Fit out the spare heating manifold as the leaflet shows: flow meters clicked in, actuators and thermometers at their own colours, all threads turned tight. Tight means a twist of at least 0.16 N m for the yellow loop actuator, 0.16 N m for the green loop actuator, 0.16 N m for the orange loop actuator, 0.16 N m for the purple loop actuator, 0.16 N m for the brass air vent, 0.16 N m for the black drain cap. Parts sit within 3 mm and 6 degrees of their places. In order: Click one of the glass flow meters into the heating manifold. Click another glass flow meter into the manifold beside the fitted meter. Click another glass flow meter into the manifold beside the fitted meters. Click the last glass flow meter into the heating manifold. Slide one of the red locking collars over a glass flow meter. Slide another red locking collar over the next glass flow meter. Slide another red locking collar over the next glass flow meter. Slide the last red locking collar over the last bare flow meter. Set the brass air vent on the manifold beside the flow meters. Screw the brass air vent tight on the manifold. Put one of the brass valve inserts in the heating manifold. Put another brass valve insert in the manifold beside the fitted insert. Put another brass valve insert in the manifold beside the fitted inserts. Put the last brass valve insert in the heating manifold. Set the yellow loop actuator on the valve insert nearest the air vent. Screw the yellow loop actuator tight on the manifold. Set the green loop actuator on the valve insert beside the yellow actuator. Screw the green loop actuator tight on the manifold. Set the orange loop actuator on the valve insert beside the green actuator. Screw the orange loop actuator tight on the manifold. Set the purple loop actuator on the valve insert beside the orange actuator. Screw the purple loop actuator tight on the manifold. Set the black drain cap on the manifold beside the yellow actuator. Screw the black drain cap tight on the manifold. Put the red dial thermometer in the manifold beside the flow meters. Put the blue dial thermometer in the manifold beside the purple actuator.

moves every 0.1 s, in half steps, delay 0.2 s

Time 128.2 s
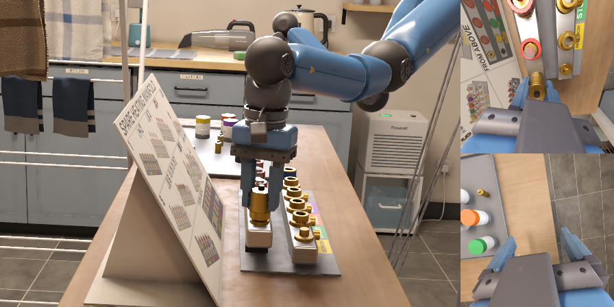C516 R523602764466594501502500600094e607592744 L518598516500600500593500464033e574547571

L500496500500498500510
L500496500500498500509
hold
hold
L500502502500492500500
L500502502500454500500
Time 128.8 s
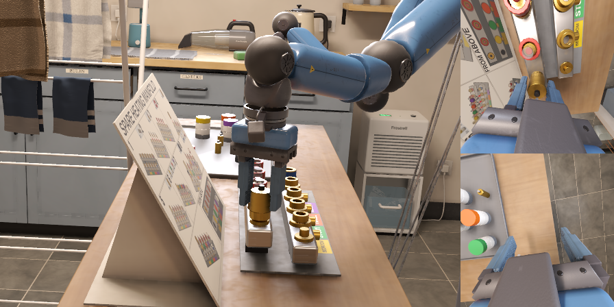C516 R523602764466594501502500600094e607591744 L517598515499600500593501463042e574547571

L500500500500414500500
L502500500500396500500
L502500500500392500500
L500500500500390498500
L500498500500390498500
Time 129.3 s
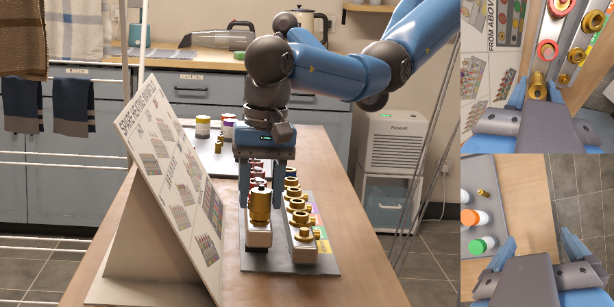C516 R523602764466594501502500600094e607592744 L517598515499600500599501516042e574547571

L500498500500390500500
L502500500500390500500
L502500500500390500500
L500498500500390500500
L500498500498392500500
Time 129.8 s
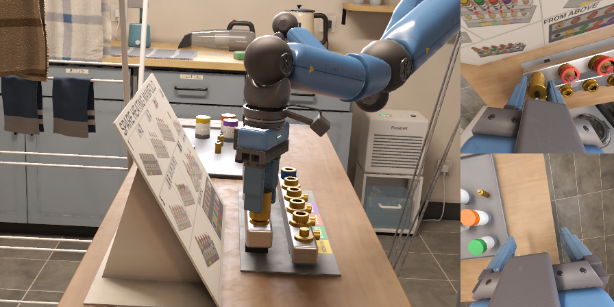C516 R523602764466594501502500600094e607592744 L517598515500600500535500594042e574547571

L500498500498392500500
L500500502500390500500
L500500500500390500500
L500500500500392500500
L500498500500392500500
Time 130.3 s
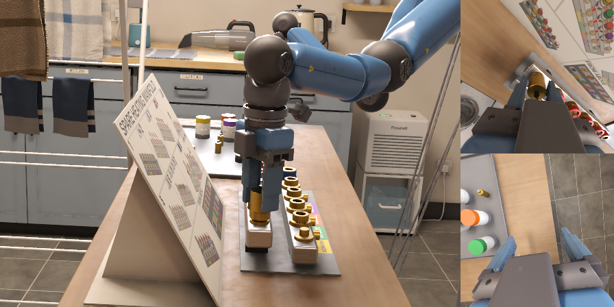C516 R523602764466594501502500600094e607592744 L517598516500600500437500577042e574547571

L500498500500390500500
L502500500500390502500
L502500500498390502500
L500500500500392500500
L500500502500392500500
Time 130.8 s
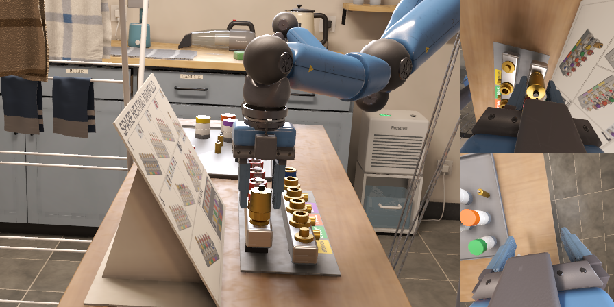C516 R523602764466594501502500600094e607592744 L517598515500600500401500484042e574547571

L500498500500390500500
L500498500500390500500
L500500500500398500500
L500500500500438500500
L500498500500478500500
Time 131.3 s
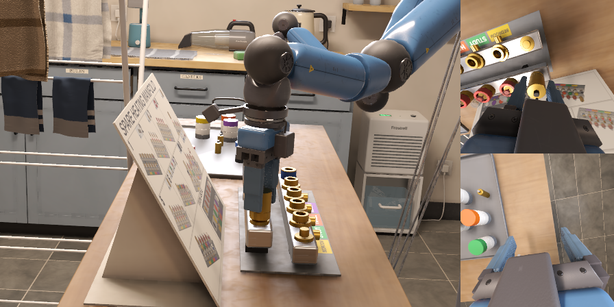C516 R523602764466594501502500600094e607592744 L517598516500600500464500407042e574547571

hold
L500500500500500500460
L500500500500502500460
L502498500500502500460
L502498500500500500466
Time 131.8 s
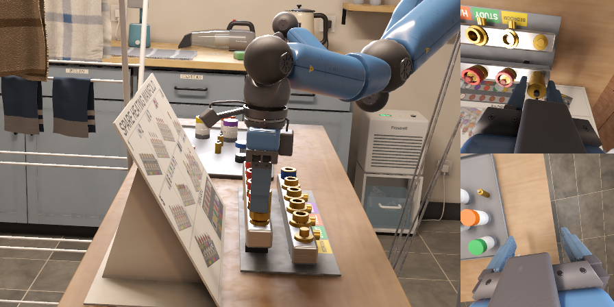C516 R523602764466594501502500600094e607592744 L517598516500600500491500400042e574547571

L500498500500506500500
L500498500500546500500
L500498500500588500500
L502498500500606500500
L500498498500610500500
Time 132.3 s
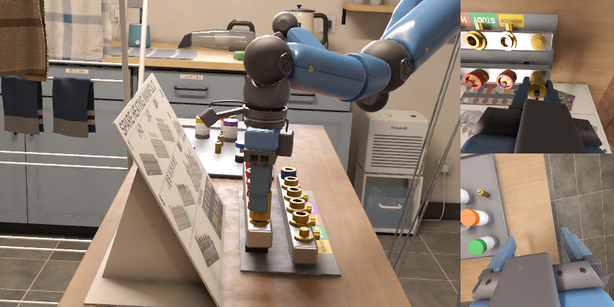C516 R523602764466594501502500600094e607592744 L517598516500600500476500403033e574547571

L500498498500610500500
L500498498500610500500
L500498498500608500500
L500498498500608500500
L500498498500610500500
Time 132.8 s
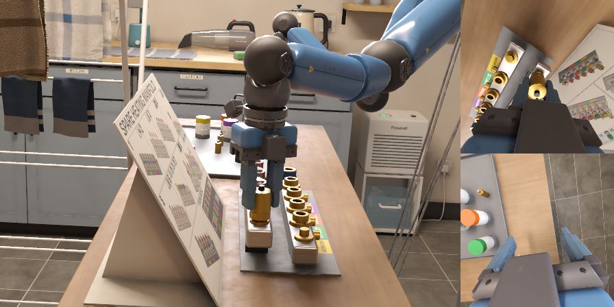C516 R523602765466594501502500600094e607592744 L518598516500600500404500471033e574547572

L498498498502610500500
L498498498502610500500
L498498498500610500500
L498498498500610500500
L498498498500610500500
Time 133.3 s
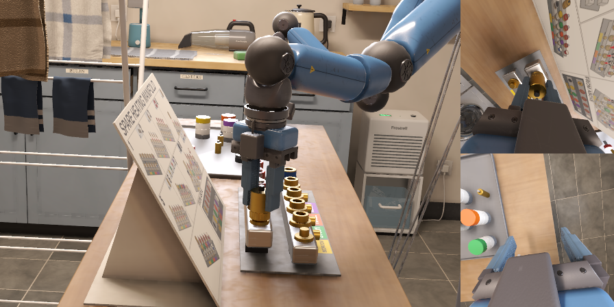C516 R523602764466594501502500600094e607592744 L518598516500600500426500568033e574547572

L498498498500608500500
L496498500500608500500
L496498500500610500500
L498498500500610500500
L498498500500610500500
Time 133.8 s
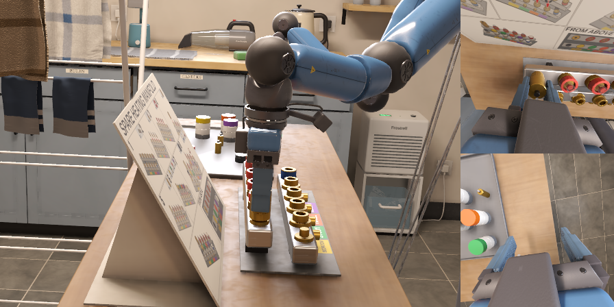C516 R523602764466594501502500600094e607592744 L518598516500600500521500598033e574548572

L498498502500610498500
L498496502500610498500
L498496502500610500500
L498496502500610500500
L500496502500602498500
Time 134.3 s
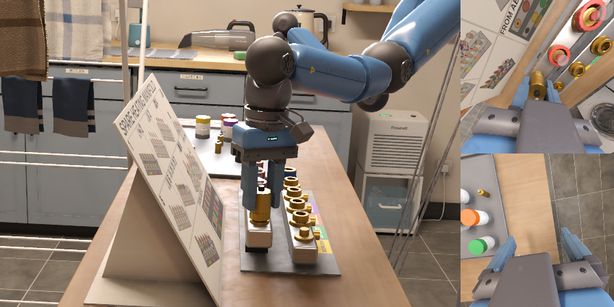C516 R523602764466594501502500600094e607592744 L518598515500600500595500531033e574548571

L500496502500562498500
L500496502500522500500
hold
hold
L500496502500500498510
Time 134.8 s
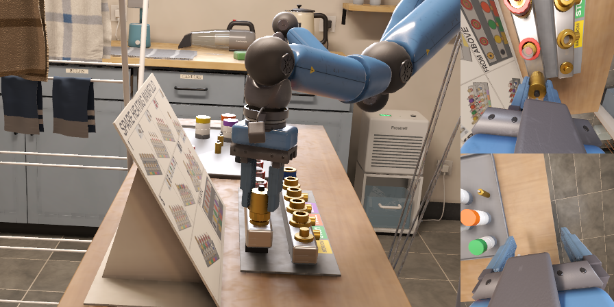C516 R523602764466594501502500600094e607592744 L518598515499600500593501462033e574548572

L500496502500500498509
hold
hold
hold
hold
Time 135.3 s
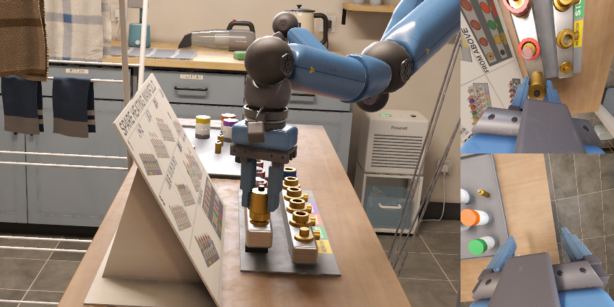C516 R523602764466594501502500600094e607592744 L518598515500600500593500462033e574547571

L502500500500492500500
L502500500500454500500
L502500500500412500500
L500500500500394500500
L500500500500390500500
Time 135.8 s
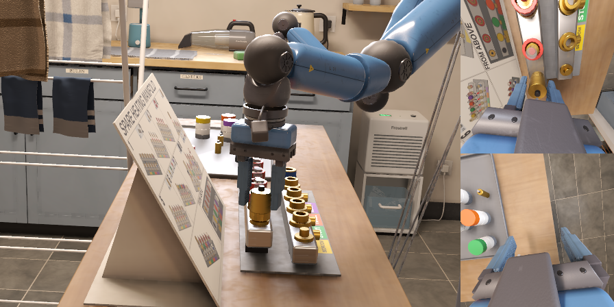C516 R523602764466594501502500600094e607592744 L517598516500600500597500477042e574547572

L500500500500390500500
L500498500500390500500
L500498500500392500500
L500500500500392500500
L502500500500390500500
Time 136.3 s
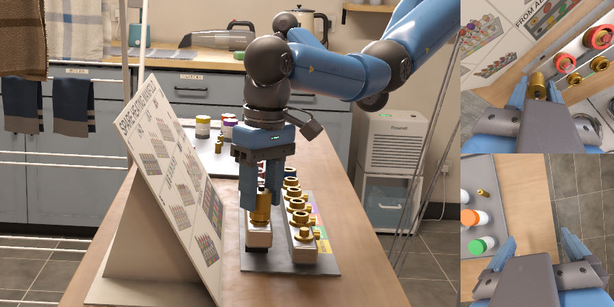C516 R523602764466594501502500600094e607592744 L517598516500600500570500572042e574547571

L502498500500390500500
L500498500500390500500
L500500500500392500500
L500500500500392500500
L500500500500390500500
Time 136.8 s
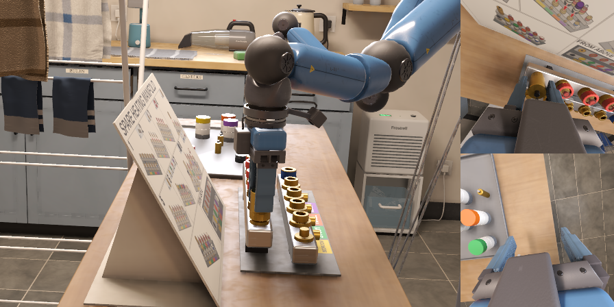C516 R523602764466594501502500600094e607592744 L517598515500600500474500596042e574547571

L500498500500390500500
L500498500500390500500
L500500500500390500500
L502500500500390500500
L502498500500392500500
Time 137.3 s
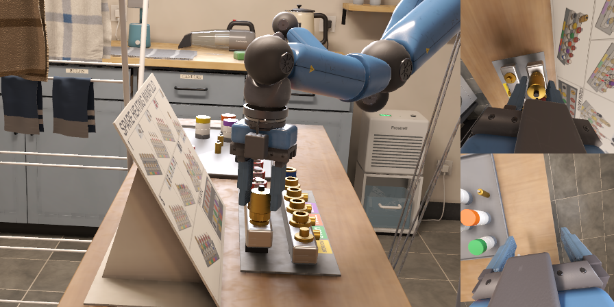C516 R523602764466594501502500600094e607592744 L517598515500600500403500526042e574547571

L500498500500392500500
L500500500500390500500
L500500502500390500500
L500500500500390500500
L500498500498398500500
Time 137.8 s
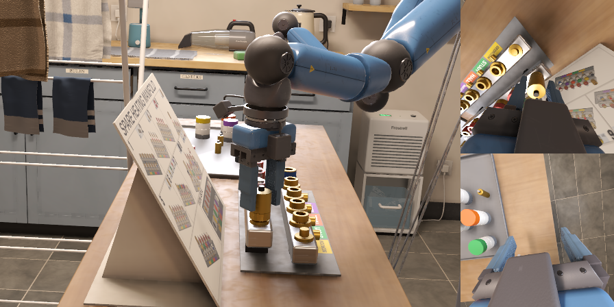C516 R523602764466594501502500600094e607592744 L517598515500600500429500430042e574547571

L500498500498438500500
L500500502500480500500
hold
L502500500500500500460
L502500498500500500460
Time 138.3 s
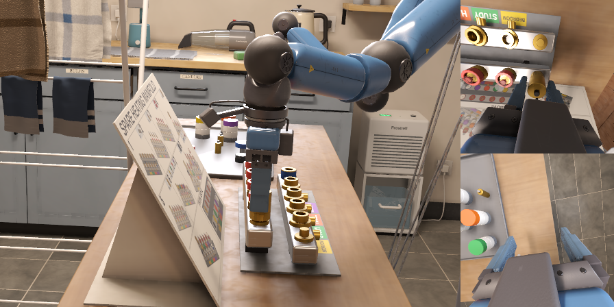C516 R523602764466594501502500600094e607592744 L517598516500600500491500400042e574547572

L500500500500500500460
L500498500
L500498500500500500462
hold
L500498500500508500500
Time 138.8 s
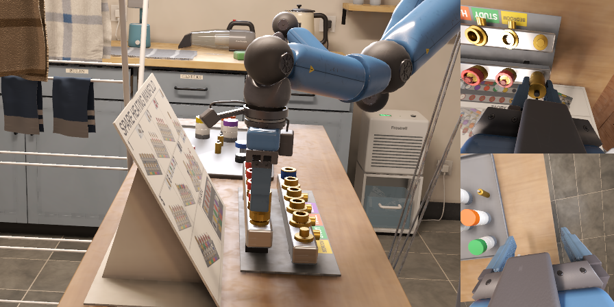C516 R523602764466594501502500600094e607592744 L517598516500600500491500400033e574547571

L500498500500546500500
L500498500500588500500
L500498500500606500500
L500498500500608500500
L500498498500610500500
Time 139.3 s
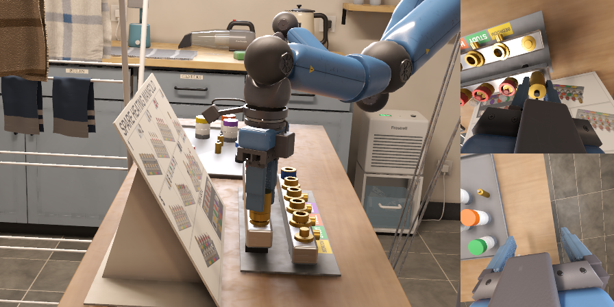C516 R523602764466594501502500600094e607592744 L517598516500600500449500414033e574547572

L500498498500610500500
L500498498500610500500
L500498498500610500500
L500498498500610500500
L498498498500610500500
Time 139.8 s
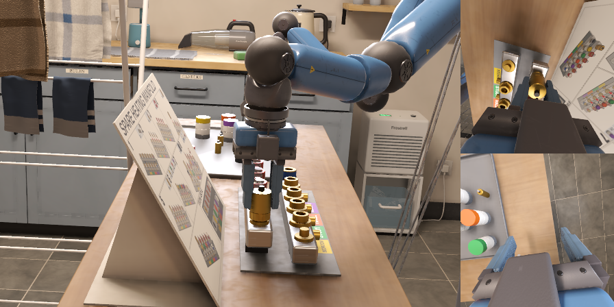C516 R523602764466594501502500600094e607592744 L518598516500600500400500501033e574548572

L498498498500608498500
L498498498500608498500
L498498498500610500500
L498498498500610500500
L498498500500610500500
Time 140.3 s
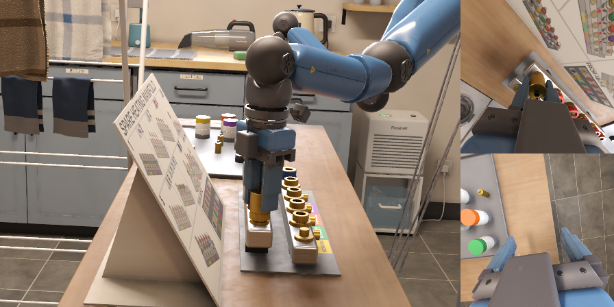C516 R523602764466594501502500600094e607592744 L518598516499600500450500587033e574547571

L498498500500610500500
L498498500500610500500
L498498500500610500500
L498498500500610500500
L498496500500610500500
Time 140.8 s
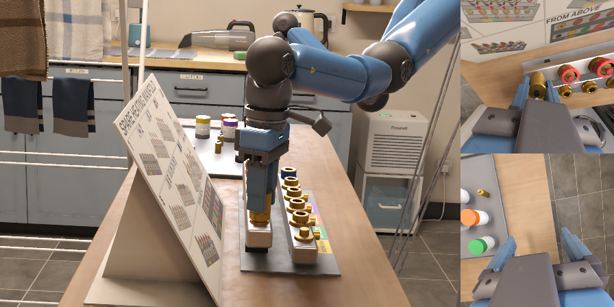C516 R523602764466594501502500600094e607592744 L518598516500600500550500586033e574547571

L498496500500608500500
L498496500500608500500
L498496502500610500500
L498496502500602500500
L500496502500564500500
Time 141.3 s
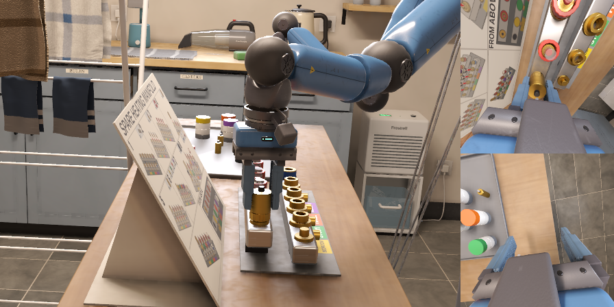C516 R523602764466594501502500600094e607592744 L518598515500600500600500500033e574547571

hold
hold
L500496502500500500500
L500496502500500500510
L500496502500500500509
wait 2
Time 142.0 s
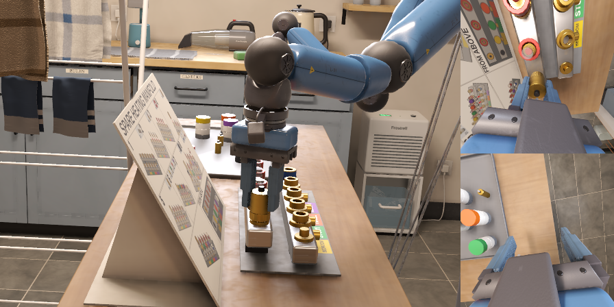C516 R523602764466594501502500600094e607592744 L518598515500600500593500462033e574547571

L500500500500492500500
L500502498500454500500
L502500498500412500500
L502500500500394500500
L500500500500392500500
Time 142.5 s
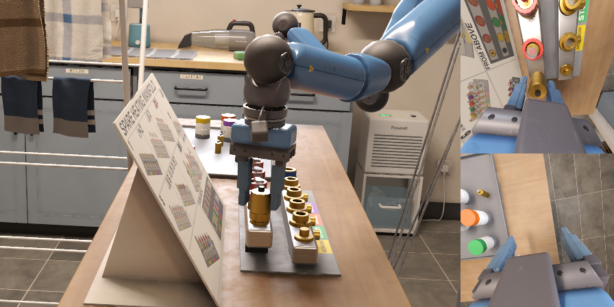C516 R523602764466594501502500600094e607592744 L517598516500600500597500477042e574547571

L500498502500390500500
L500498500500390500500
L500500500500390500500
L502500500500392500500
L502500500500392500500
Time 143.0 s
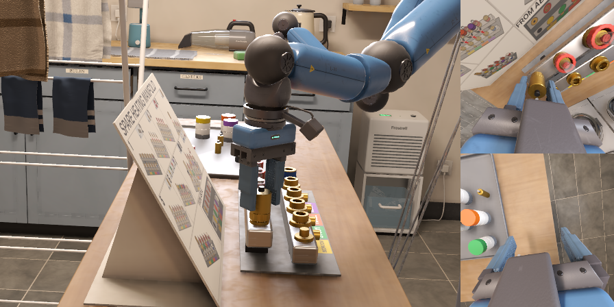C516 R523602764466594501502500600094e607592744 L517598516500600500570500571042e574547571

L500500500500390500500
L500498500500390500500
L500498500500390500500
L500500500500392500500
L500500500500392500500
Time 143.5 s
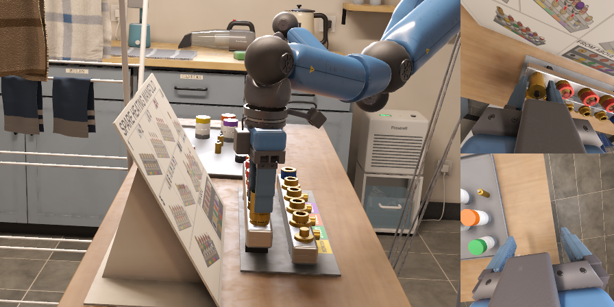C516 R523602764466594501502500600094e607592744 L517598515500600500474500596042e574547571

L500498500500390500500
L502498500500390500500
L502498500500390500500
L500500500500392500500
L500500500500392500500
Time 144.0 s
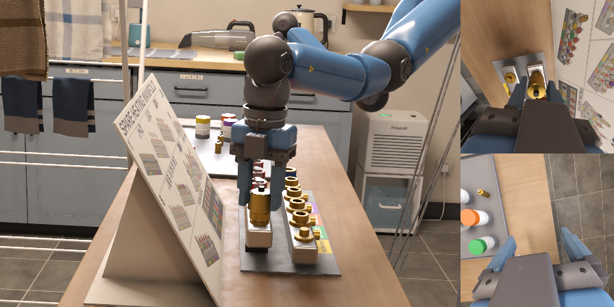C516 R523602764466594501502500600094e607592744 L517598515500600500403500526042e574547571

L500498500500390500500
L500498500500390500500
L500500500498390500500
L500500500498392500500
L500500502500392500500
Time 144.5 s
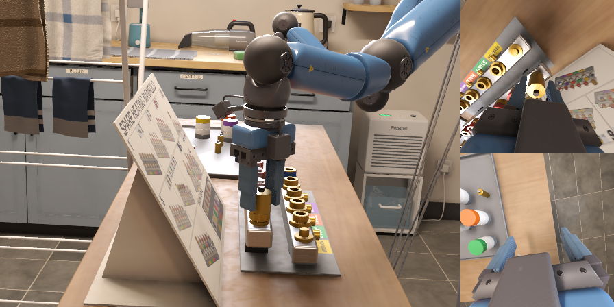C516 R523602764466594501502500600094e607592744 L517598515500600501429500430042e574546571

L500498500500390502500
L502498500500398500500
L502500500500436500500
hold
hold
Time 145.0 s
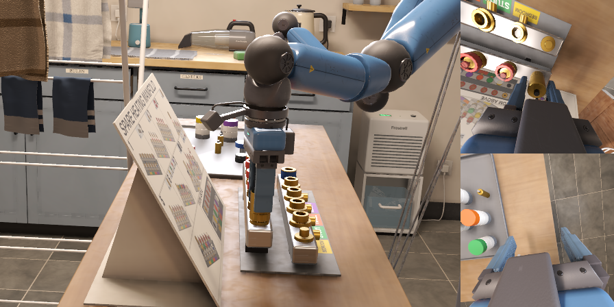C516 R523602764466594501502500600094e607592744 L518598516500600500523500403042e574547571

L500498500500500500460
L500498500500500500460
L500500500500500500460
L500500500500500500462
L500500500
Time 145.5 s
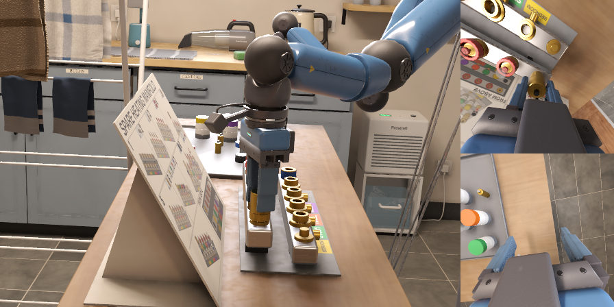C516 R523602764466594501502500600094e607592744 L517598516500600500532500405033e574547571

hold
L500500500500508500500
L500500500500548500500
L500500500500588500500
L500500500500606500500
L500500500500608500500
